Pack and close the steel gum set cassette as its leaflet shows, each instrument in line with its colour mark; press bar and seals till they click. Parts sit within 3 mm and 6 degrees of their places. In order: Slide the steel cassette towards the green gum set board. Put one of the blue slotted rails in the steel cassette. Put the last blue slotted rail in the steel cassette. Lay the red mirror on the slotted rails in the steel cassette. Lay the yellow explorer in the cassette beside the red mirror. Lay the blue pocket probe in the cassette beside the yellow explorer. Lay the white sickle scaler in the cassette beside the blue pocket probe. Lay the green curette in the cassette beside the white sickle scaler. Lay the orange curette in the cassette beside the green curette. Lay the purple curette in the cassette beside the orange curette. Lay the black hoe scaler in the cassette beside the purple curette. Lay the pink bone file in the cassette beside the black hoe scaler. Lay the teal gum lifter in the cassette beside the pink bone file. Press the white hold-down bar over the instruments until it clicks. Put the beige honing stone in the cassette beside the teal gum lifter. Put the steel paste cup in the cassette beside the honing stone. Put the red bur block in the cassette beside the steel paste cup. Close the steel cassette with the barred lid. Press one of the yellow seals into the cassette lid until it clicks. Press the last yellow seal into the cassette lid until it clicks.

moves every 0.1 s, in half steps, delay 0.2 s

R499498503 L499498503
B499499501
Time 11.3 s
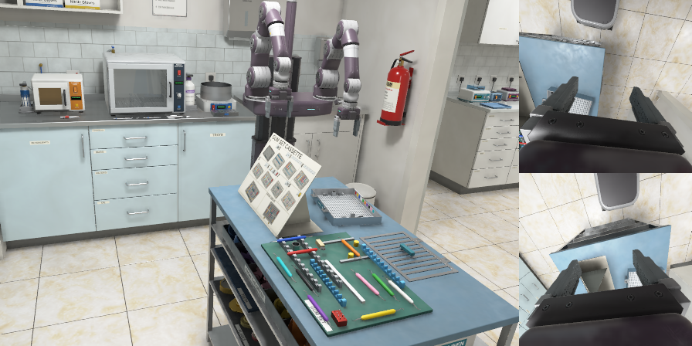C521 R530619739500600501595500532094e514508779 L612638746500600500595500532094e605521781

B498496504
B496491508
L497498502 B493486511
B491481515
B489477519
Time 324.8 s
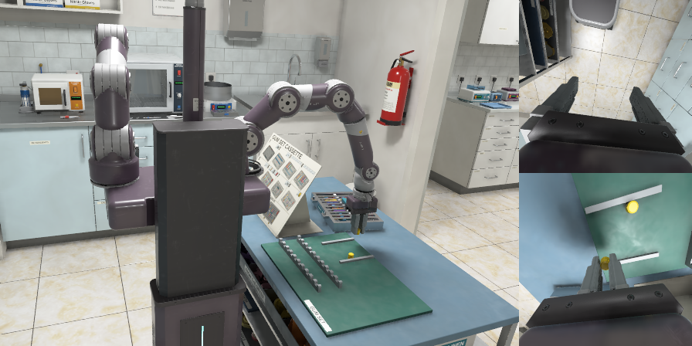C521 R597674586501600499408500461017e562557579 L389647609500600500407500463094e398531573

R485484572501462502500
R485492575503462501500
R482496574502464499500
R482496574502464499500
R479498574500464500500
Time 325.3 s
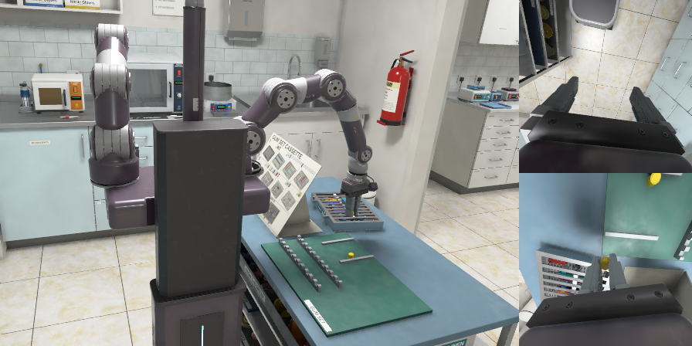C521 R593670605501600499427500432017e557554591 L389647609500600500407500463094e398531573

R476498573501462502500
R472500571503462501500
R471498569502464499500
R468498569502464499500
R466498568500462500500
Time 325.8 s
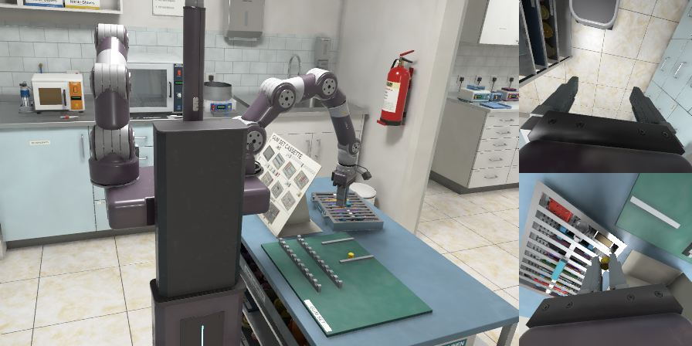C521 R588670622501600499451500413017e552556602 L389647609500600500407500463094e398531573

R465500566500464500500
R464498565503464501500
R461498564503464501500
R460502562500462500500
R460506562500462500500
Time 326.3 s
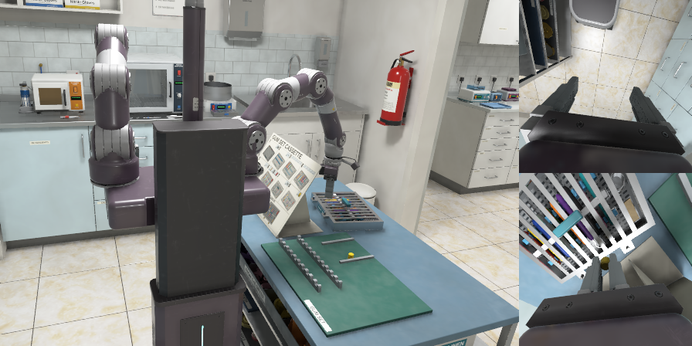C521 R579670640501600499483500401017e546558613 L389647610500600500407500463094e398531573

R461510561502464499500
R466518551503470501500
R473526539503474501500
R485528524
R492526510500496500500
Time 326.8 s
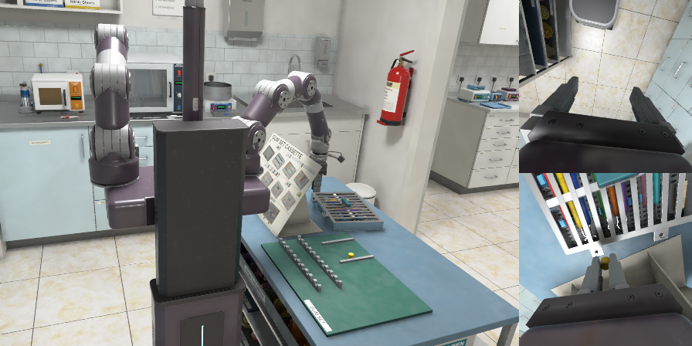C521 R569673656501600499515499401017e540564622 L389647610500600500407500463094e398531573

R497514502
R497502499
R498498497502500499500
hold
hold
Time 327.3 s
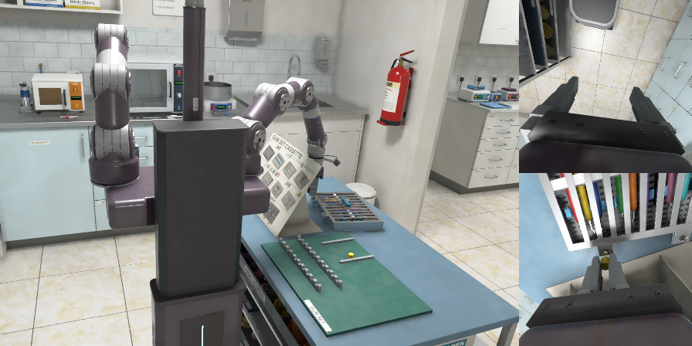C521 R568678659501600500519499402017e540567623 L389647609500600500407500463094e398531573

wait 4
R499496496
hold
hold
R499498498
hold
